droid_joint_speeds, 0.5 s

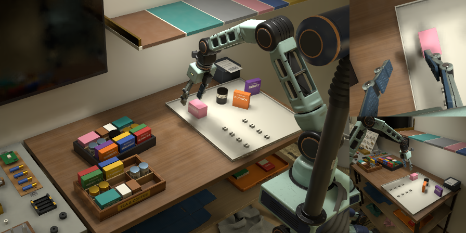R joints -8 34 -10 92 10 38 -7, 647 13 130, 30 1 -95, 1 -100 -1, 73. Torso joints 252. Base. Camera -628 1072 1163, 66 -50 -56, -59 -81 3

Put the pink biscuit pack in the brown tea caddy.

[0.24, 0.12, 0.06, -0.08, 0.07, -0.11, -0.23, 0.47, 0.000, 0.000, 0.000, 0.000]
